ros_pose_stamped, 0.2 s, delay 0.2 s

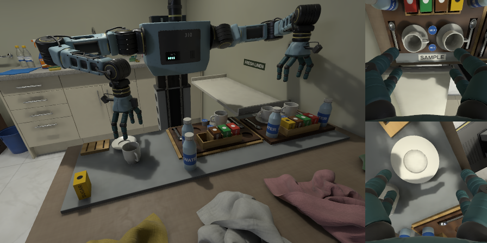R 328 -283 85, 0 0 -100, -84 55 0, 100, tips 19 -58 131, 19 58 131, -19 58 131, -19 -58 131. L 390 397 223, 0 0 -100, -5 -100 0, 79, tips 19 48 131, 19 -47 132, -19 -48 131, -19 48 131. Base. Camera 984 -259 420, -86 25 -45, 30 95 -4
right_pose: {position: {x: 0.3280, y: -0.2834, z: 0.0852}, orientation: {x: -0.475, y: 0.880, z: 0.002, w: 0.001}}
right_gripper: {position: 0.1002}
right_thumb: {thumb_x: 0.0190, thumb_y: -0.0580, thumb_z: 0.1310}
right_index: {index_x: 0.0186, index_y: 0.0584, index_z: 0.1307}
right_middle: {middle_x: -0.0186, middle_y: 0.0583, middle_z: 0.1309}
right_ring: {ring_x: -0.0186, ring_y: -0.0580, ring_z: 0.1306}
left_pose: {position: {x: 0.3895, y: 0.3972, z: 0.2226}, orientation: {x: -1.000, y: 0.024, z: -0.001, w: 0.001}}
left_gripper: {position: 0.0793}
left_thumb: {thumb_x: 0.0186, thumb_y: 0.0482, thumb_z: 0.1312}
left_index: {index_x: 0.0186, index_y: -0.0474, index_z: 0.1316}
left_middle: {middle_x: -0.0186, middle_y: -0.0481, middle_z: 0.1313}
left_ring: {ring_x: -0.0186, ring_y: 0.0477, ring_z: 0.1312}
base: {forward: 0.0000, left: 0.0000, turn_left: 0.000}

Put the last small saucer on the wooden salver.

right_pose: {position: {x: 0.3339, y: -0.3102, z: 0.0723}, orientation: {x: -0.523, y: 0.852, z: 0.000, w: 0.003}}
right_thumb: {thumb_x: 0.0189, thumb_y: -0.0578, thumb_z: 0.1311}
right_index: {index_x: 0.0186, index_y: 0.0587, index_z: 0.1315}
right_middle: {middle_x: -0.0186, middle_y: 0.0586, middle_z: 0.1317}
right_ring: {ring_x: -0.0186, ring_y: -0.0581, ring_z: 0.1305}
left_pose: {position: {x: 0.3896, y: 0.3972, z: 0.2226}, orientation: {x: -1.000, y: 0.024, z: -0.001, w: 0.001}}
left_gripper: {position: 0.0794}
left_thumb: {thumb_x: 0.0186, thumb_y: 0.0482, thumb_z: 0.1318}
left_index: {index_x: 0.0186, index_y: -0.0469, index_z: 0.1314}
left_middle: {middle_x: -0.0186, middle_y: -0.0484, middle_z: 0.1313}
left_ring: {ring_x: -0.0186, ring_y: 0.0484, ring_z: 0.1312}
